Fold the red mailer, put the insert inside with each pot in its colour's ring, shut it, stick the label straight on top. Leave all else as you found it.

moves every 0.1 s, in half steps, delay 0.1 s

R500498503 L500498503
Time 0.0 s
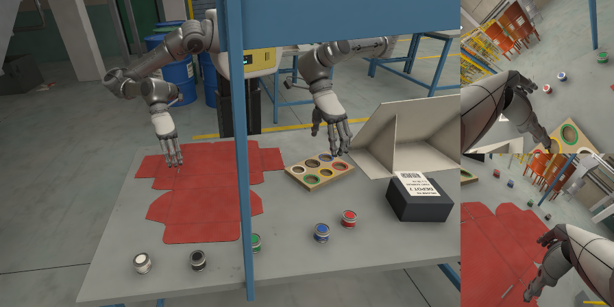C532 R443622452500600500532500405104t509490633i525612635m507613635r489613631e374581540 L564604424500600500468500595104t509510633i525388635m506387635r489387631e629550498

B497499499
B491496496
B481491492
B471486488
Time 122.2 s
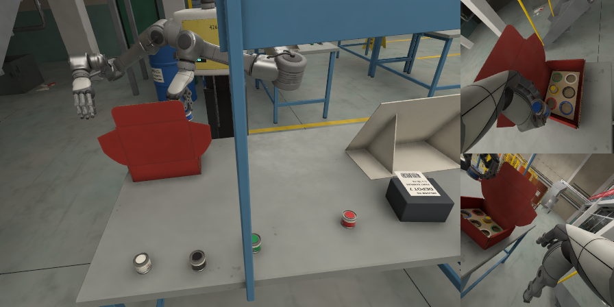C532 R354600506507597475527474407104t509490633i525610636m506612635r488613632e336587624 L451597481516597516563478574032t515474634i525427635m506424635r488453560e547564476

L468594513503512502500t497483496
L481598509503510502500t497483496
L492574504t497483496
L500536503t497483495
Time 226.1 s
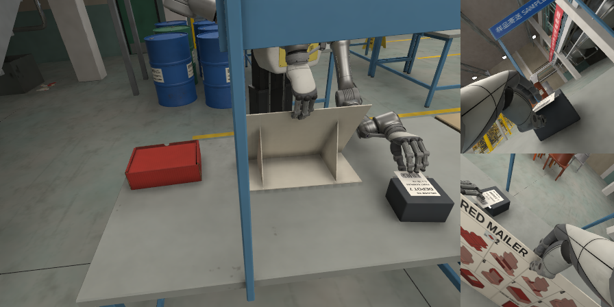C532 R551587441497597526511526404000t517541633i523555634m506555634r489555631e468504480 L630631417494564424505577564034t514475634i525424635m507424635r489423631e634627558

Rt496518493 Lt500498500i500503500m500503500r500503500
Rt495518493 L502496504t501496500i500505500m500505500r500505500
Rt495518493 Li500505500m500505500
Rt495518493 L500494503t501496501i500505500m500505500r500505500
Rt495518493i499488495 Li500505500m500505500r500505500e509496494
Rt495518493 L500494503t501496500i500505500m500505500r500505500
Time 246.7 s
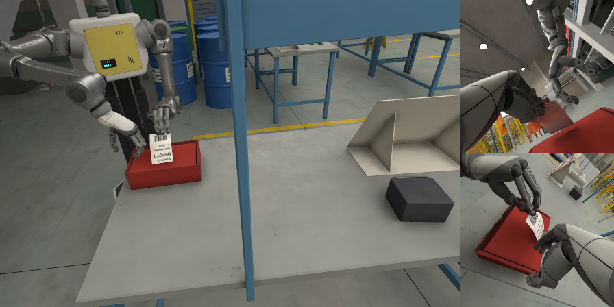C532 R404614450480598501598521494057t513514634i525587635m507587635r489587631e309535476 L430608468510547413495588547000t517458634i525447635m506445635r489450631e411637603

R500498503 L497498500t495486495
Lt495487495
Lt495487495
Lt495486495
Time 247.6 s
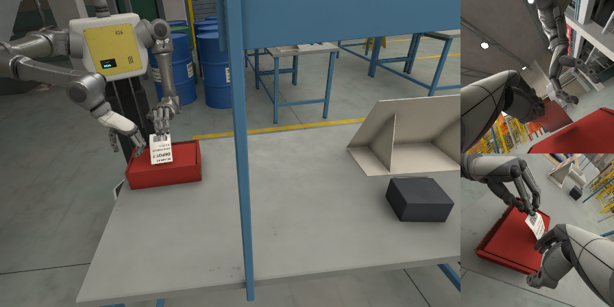C532 R404614450480598502598520494057t513514634i525587635m507587635r489587631e309535476 L430609468510547413492588547000t517458634i525447635m506445635r489450631e410637604

L501532518t495486495e488504516
L499536519502500501500t495486495e496504519
L499536519504500501500t495486495e505504521
L498534516512500501500t495486495e527504520
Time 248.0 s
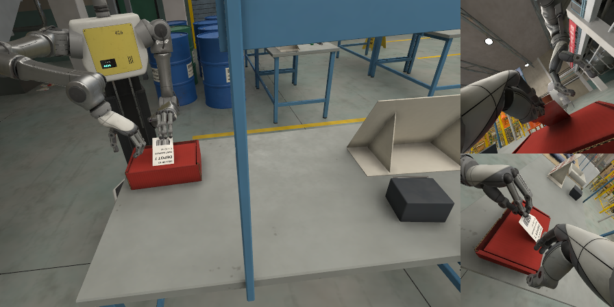C532 R404614450480598502598520494057t513514634i525587635m507587635r489587631e309535476 L430615472510548413488588546000t517458634i525447635m506445635r489450631e406638608

R500498503 L499534514515500503500t495486495e544504518
L500518510509502502500t495486495e533502509
L501504506503502500500t495486495e514498501
Lt495486495e507498498
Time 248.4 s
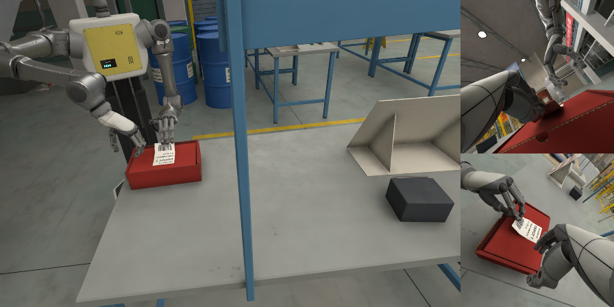C532 R404614450480598501598521494057t513514634i525587635m507587635r489587631e309535476 L430622474509554416487584553000t517458634i525447635m506445635r489450631e411638612

Lt495486495
Lt495486495
Lt495486495
Lt495486495
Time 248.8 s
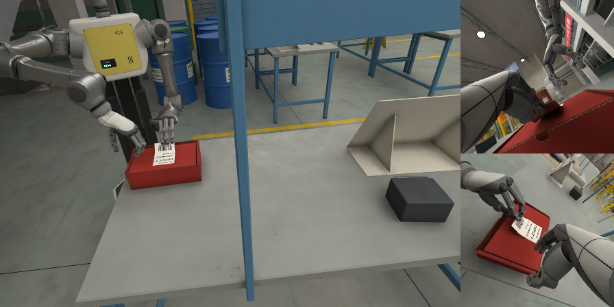C532 R404614450480598502598520494057t513514634i525587635m507587635r489587631e309535476 L430622475509554417487584553000t517458634i525447635m506445635r489450631e412638613

Lt495486495
Lt495486495
Lt495486495
Lt495486495
Lt495486495
R500498503 Lt495486495
R521500505500500503500 Lt495486495
R553506509502502507500 Lt495486495
R576508511504502508500 L503498502t495486495
R581510512502500507500e601520518 Lt495486495
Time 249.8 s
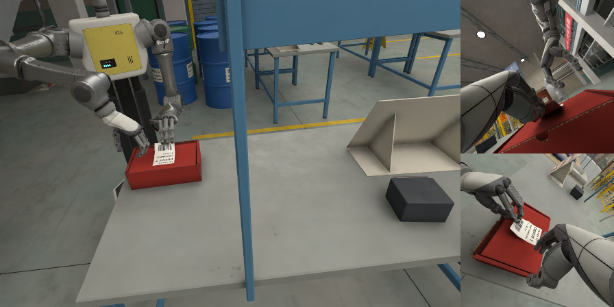C532 R409614450478597503597523494057t513514634i525587635m507587635r489587631e315536476 L430622475509555417487584553000t517458634i525447635m506445635r489450631e412638613

R566514511501500506500e586518521 Lt495486495
R546522509500500503500e569522518 Lt495486495
R522530504500500503500 Lt495486495
R508532503 Lt495486495
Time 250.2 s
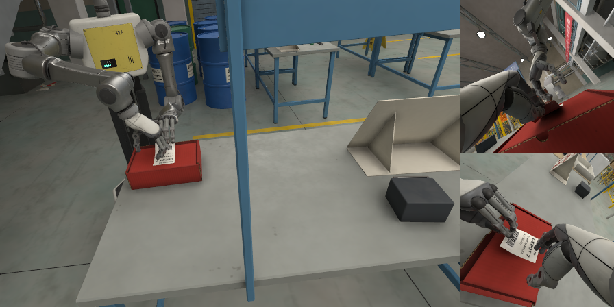C532 R423618452473596505596527494057t513514634i525587635m507587635r489587631e333540480 L431622475509555417487584553000t517458634i525447635m506445635r489450631e412638612

R500530503 Lt495486495
R498528503 Lt495486495
R496520502 Lt495486495
R496514502 Lt495486495i500503499
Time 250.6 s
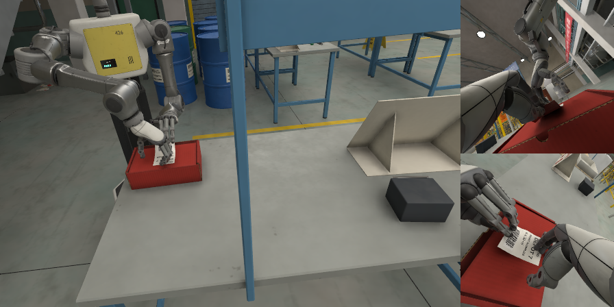C532 R424624452473596505596528494056t513514634i525586635m507586635r489587631e335544481 L431622475509554417487584553000t517458634i525447635m506445635r489450631e412638612

Rm499502501 Lt495486495
Ri501503501m499503501 Lt495486495
Rm499504501 Lt496487495i499502499m500504498
Ri501504501m500505501 L500496497510502500500t498494498i499501500m500502499
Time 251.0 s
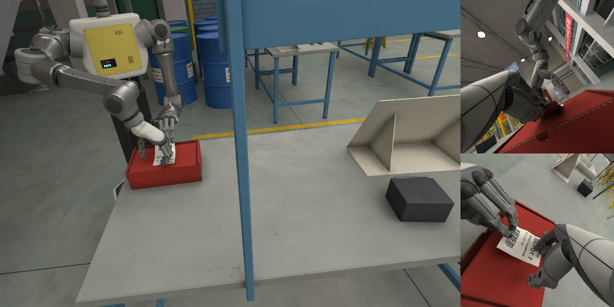C532 R424625452474596505596526494054t513514634i524585635m506585635r489587631e335545481 L430622475509554417487584553000t517458634i525447635m506445635r489450631e412638612

Ri501505501 L499492492523504499500t500501500i500499500m499500500
Rm500505501 L498492489532504497500m500499500r500499500
Ri500506501 L498494489535504496500
Rm500506502 L498496489536504499500t500500499i500497501m500498500r500498500
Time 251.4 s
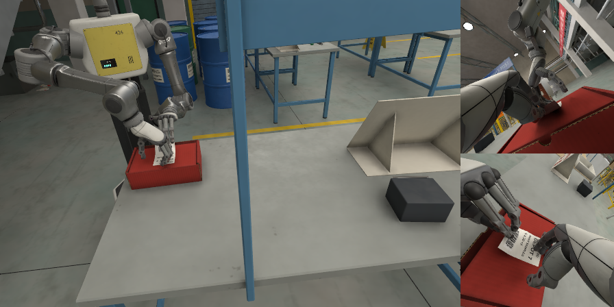C532 R424625452474596505596526494055t513514634i525584635m506585635r489587631e335545481 L430622473508565425489576564000t517460634i525448635m506445635r489450630e429636610

Ri500507501 L499498492536504502500t500500499i500496501m500498500r500498500
Ri500508501 L499500494538502503500t499504500i501490502m500494500r500494500e574454447
Rm501506501 L498500496538502503500t499509500i501483500m500490500r500492500
Ri501508500m501506501 L498502499535500503500t498513500i500480500m500488500r500487501
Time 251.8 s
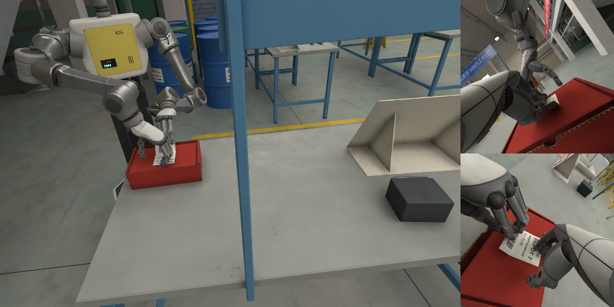C532 R424624452474596505596526494055t513514634i525585636m506586635r489587631e335545481 L430622472506582444490557582002t517462634i524447635m506442635r489447630e447627600

Ri501509500 L499502504532500504500t498515499i500485499m500490500r500485501
Rm501507501 L498496513523500502500t498513499i500494499m500494500r500487501
Ri500509500 L497492520514500501500t498512500
R493512502499502504500i499509500 L499492519t498511500
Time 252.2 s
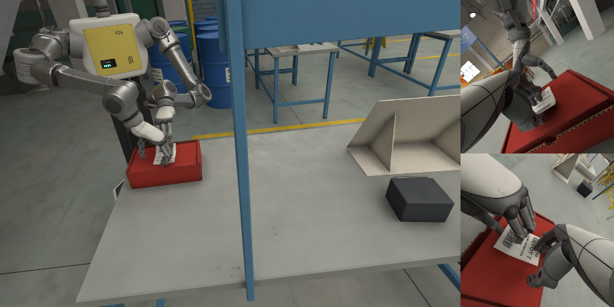C532 R424625452474597505596526495056t513514634i526586635m507587635r489587631e335544481 L430624473504593463490537592027t515471633i525427636m506429635r489430631e453621592

Rm499505502 Lt500500501
R496514499i499508500 L500500500t501493501
Ri499508500 Lt501491501
Rm499504502 Lt501494500
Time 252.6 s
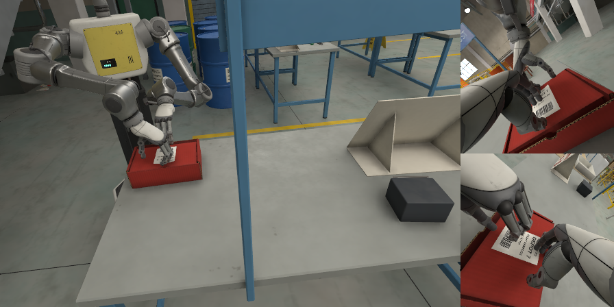C532 R424624452474597505596526494057t513514634i525587635m507588635r489587631e335545481 L430623476504594466490535593033t514478634i525428635m506428635r489427632e453621592

Lt501496500
Lt500498500
L500502497
hold
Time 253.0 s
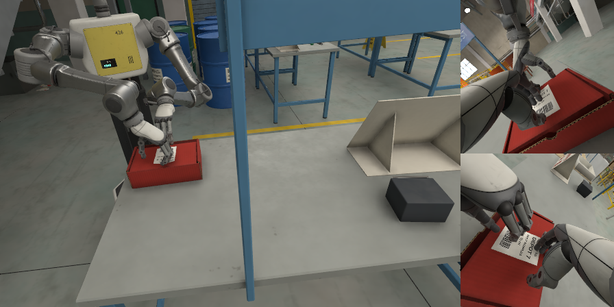C532 R424624452474597505596526494057t513514634i525588635m507588635r489587631e335545481 L430624476504594466490535593027t515471634i525428635m506428635r489427632e453621592

L500500497
Ri500507501
Rm499504502
L508498503502502501500t500503500i500498500m500497500r500498500
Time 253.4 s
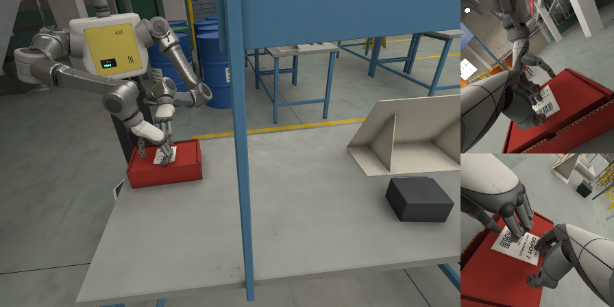C532 R424624452475597505596526494057t513514634i524588636m507588635r489587631e335545481 L430624476504594466490535593027t515471634i525428635m506428635r489427632e453621592

L542486511503512500500t499506500i500494500m500494500r500494500
R494516505 L576474519503524500500t499509500i500491500m500491500r500491500
R493516527i500506500 L589468524504528501500t498510500i500489500m500490500r500489500
R492516551m499503501 L593468526504528501500t498511500i500489500m500489500r500489500
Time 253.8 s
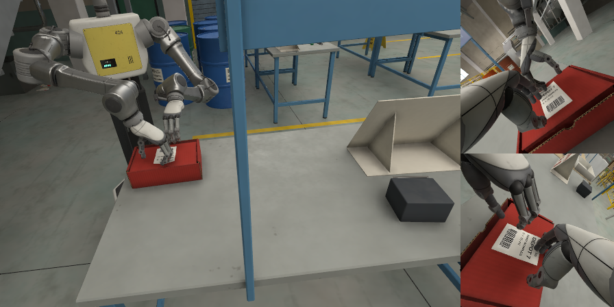C532 R424624453475597505597525494058t513514634i524588636m506588636r489587631e335544481 L440620478501594467500533594041t514478634i525421635m506421635r489420632e462616595

R489518569i502505500 L591466525506528499500t498511500i500489500m500489500r500489500
R487518572e494492498 L590464526506530499500t498511499i500489500m500489500r500489500
R488518571i503504500 L590466526506528502500t499508499i500492500m500492500
R489520572i503504500m501503500 L594466524506528502500t499505500
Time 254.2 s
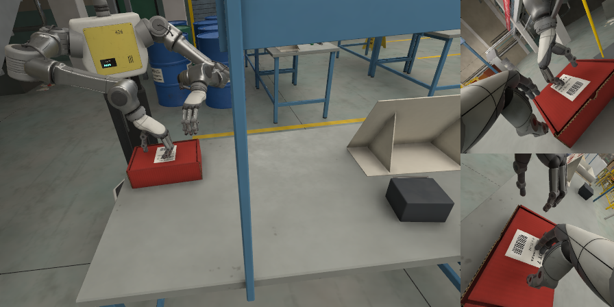C532 R424624464475597504597525493058t513514634i523589635m505588636r489587631e330541479 L459614483496596472521529594069t512491634i525406635m506407635r489405632e482599603

R489520572i504504500m502502500 L594468524504528501500
R489516562i502502500 L583468522504526501500
R489514542 L549478514
R491514518504498505500i502502500 L516490505
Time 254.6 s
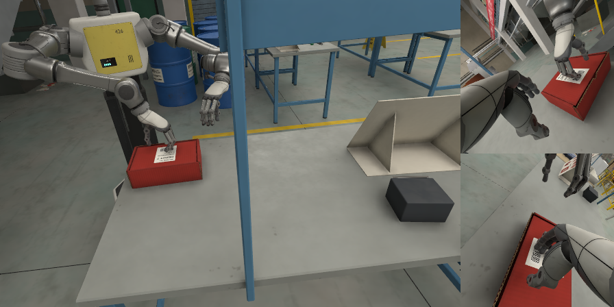C532 R423625477475597504597525493058t513514634i525589635m506587635r489587631e328539478 L477608488490597476538526589075t511495634i525404635m506404635r489403632e494581608

L502498501500500500500
hold
Ri502502501m501504501
Ri501501501
hold
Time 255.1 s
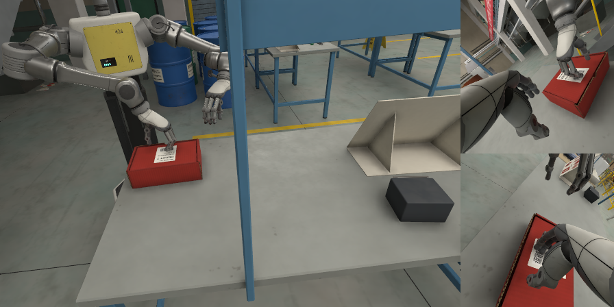C532 R423625477475597505597525493057t513514634i525588635m507587635r489587631e328540478 L478608488490597476538526589075t511495634i525404635m506404635r489403632e495579608

L496498502
Rm501504502 L494498501
hold
Ri501501501
hold
Ri501500500
R497496498m500505501
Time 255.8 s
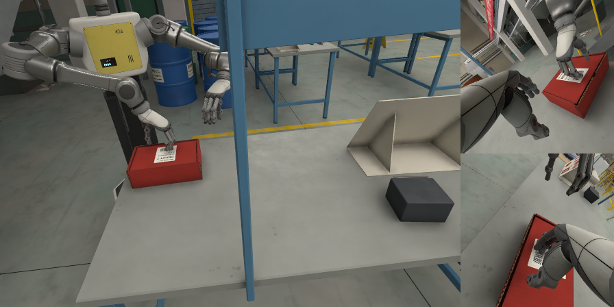C532 R423625477475597505597525493057t513514634i525588636m507587635r489587631e328540478 L478608488490597476538526589075t511495634i525404635m506404635r489403632e495579608

R507468483501498506500
R520456453
R525470422i499499500m500498500
R524496411m500496499
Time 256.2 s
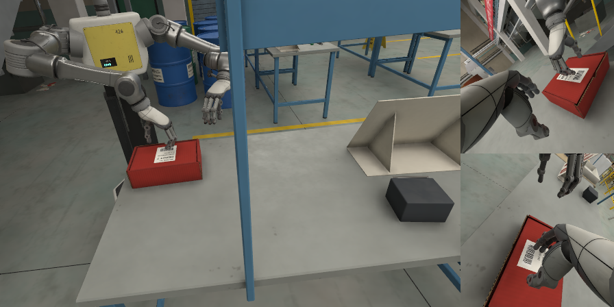C532 R426619470473596505596527494059t513514634i526588636m507592636r489587631e331537479 L478608488490597476538526589075t511495634i525404635m506404635r489403632e495579609

R519510417
R512524447
R502536484e526530512
R494532518e505512504
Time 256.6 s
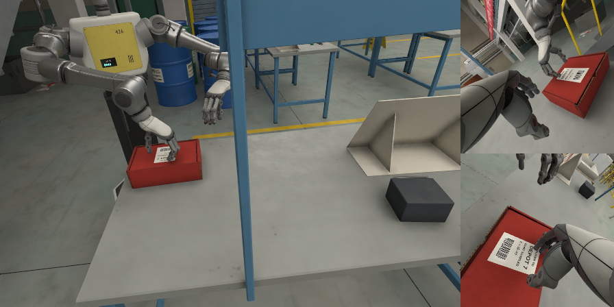C532 R430623456472596506596528495057t513514634i525587636m507588635r489587631e339544482 L478608488490597476538526589075t511495634i525404635m506404635r489403632e495579609

R488516546
R485516564m500502501
R486514567i501503500
R486514567i501504500m500503501
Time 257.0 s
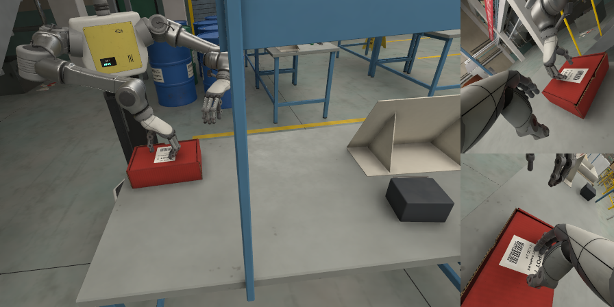C532 R429625464474596504596526494054t513514634i524584635m506585634r489587631e337542481 L477607488490597476538526589075t511495634i525404635m506404635r489403632e495579609

R486512569i501505500m500504501
R474502555i502506501
R455484534i502506501m501505502e466478489
R447470498m501504502e459472488
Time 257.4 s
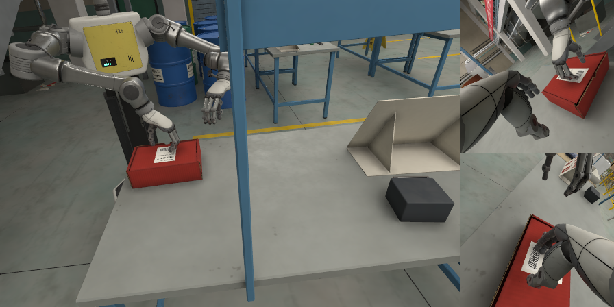C532 R426625476474596504596527494058t513514634i525588635m506588635r489587631e332540480 L478608488490597476538526589075t511495634i525404635m506404635r489403632e495579609

R452464460i500499500m501500500e464478491 Le499498494
R466474428i499498500m500498499e484494495 L496498502e501498496
R483488408i499497500e506510502 Le499504494
R496504415e521524505
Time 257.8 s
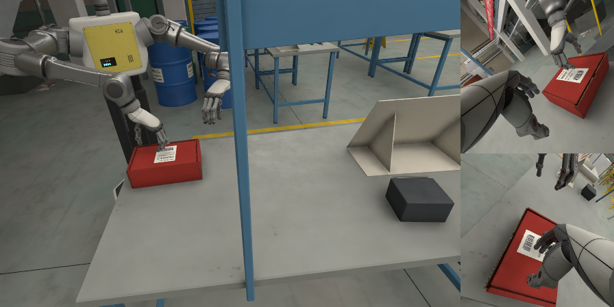C532 R418619465473596505596527494058t513514634i525589636m507588635r489587631e324536478 L478608488490597476538526589075t511495634i525404635m506404635r489403632e495579609

R498524439e525536506
R496532472e518532506
R492530507e509524502
R491520536e496506499
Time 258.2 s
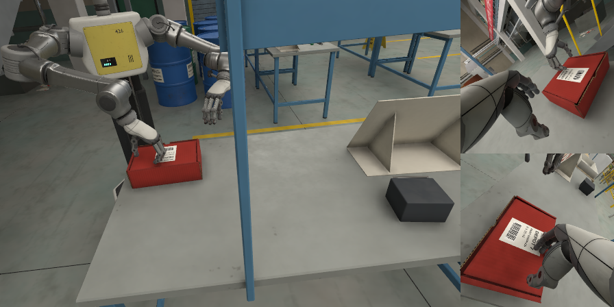C532 R418624455472596506596528495057t513514634i525587636m507588635r489587631e327541478 L478608488490597476538526589075t511495634i525404635m506404635r489403632e495579609

R488516556
R487514565i501503500m500502501
R486514567
R486514567i502505500
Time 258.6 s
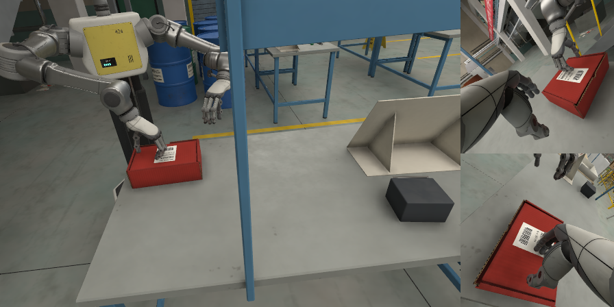C532 R417625465474596504596526494054t513514634i524584635m506585634r489587631e324539478 L478608488490597476538526589075t511495634i525404635m506404635r489403632e495579609

R486512569i502505501m501504502
R488512556i502506501
R490512530i502506501m501505502
hold
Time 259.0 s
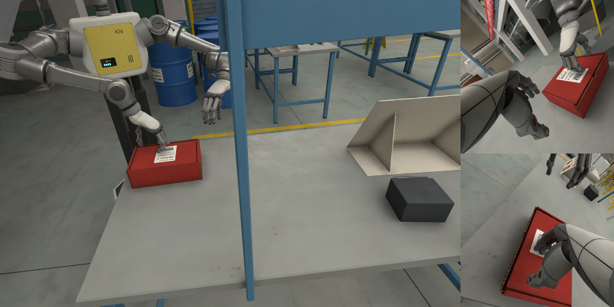C532 R415625476474597504596526494055t513514634i524586635m506585635r489587631e321538477 L478608488490597476538526589075t511495634i525404635m506404635r489403632e495579609

Ri502506500m501505501
hold
R488490506t500497500i502510500m501509501r500504500e503488500
R479456505t499494500i502514500m501514501r500507500e488466499
R468428496501500498500t499491500i500511500m500513500r500509500e468452496
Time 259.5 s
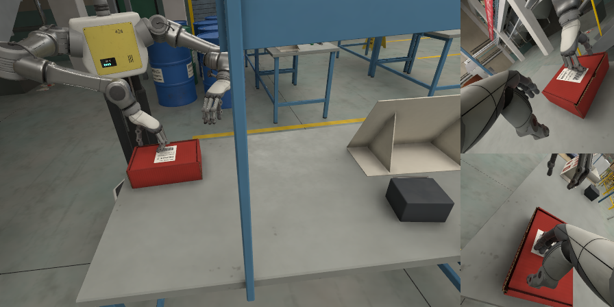C532 R414625476474596504596527494060t513514634i526590635m507589635r489588631e320537477 L478608488490597476538526589075t511495634i525404635m506404635r489403632e495579609

R453420493499504492500i499502500m499504500
R431428482496510485500i498497500m499498500
R410450474495516476500t500499500
R401460466494518471500
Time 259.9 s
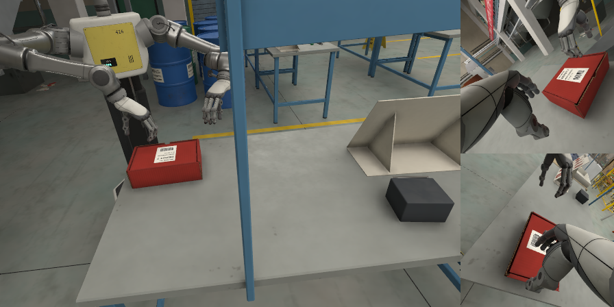C532 R406610474479598504597521491077t511506634i525598635m506599636r489597631e307528476 L478608488490597476538526589075t511495634i525404635m506404635r489403632e495579609

R399464468494518471500
R424474479495514479500
R463486493
R493496500500502497500
